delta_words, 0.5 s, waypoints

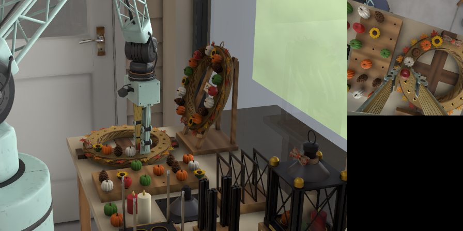R -103 782 1833, 0 100 0, -45 0 89, 31. Base. Camera 858, 0 35 94, 100 -1 0

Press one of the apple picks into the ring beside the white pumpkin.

R down 17 near 1 cw 1 close 31 B500500500
